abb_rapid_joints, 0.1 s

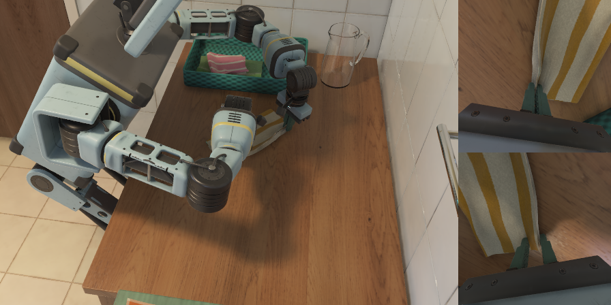R joints 117 19 -94 111 -94 83 44, 400 -10 14, -8 6 -99, 75 -66 -10, 23. L joints 118 29 -93 85 88 -93 -75, 554 171 14, -12 10 -99, -75 65 16, 3. Torso joints 299. Base. Camera 569 -1006 1021, -13 71 -70, 98 18 0
T_ROB_R: MoveAbsJ [117.1,18.5,-94.0,111.0,-93.6,82.9,43.9], vmax, fine, tool0;
T_ROB_R: g_MoveTo 23.2;
T_ROB_L: MoveAbsJ [118.2,29.1,-92.5,84.9,88.1,-92.9,-74.9], vmax, fine, tool0;
T_ROB_L: g_MoveTo 3.4;
Set_torso [299.2];
Set_base [0.0,0.0,0.0];

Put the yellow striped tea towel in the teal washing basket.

T_ROB_R: MoveAbsJ [116.8,18.8,-94.1,110.3,-93.9,82.7,43.0], vmax, fine, tool0;
T_ROB_R: g_MoveTo 13.2;
T_ROB_L: MoveAbsJ [118.0,28.9,-92.7,84.5,87.9,-92.8,-75.2], vmax, fine, tool0;
T_ROB_L: g_MoveTo 0.0;
Set_base [0.0,0.1,0.0];
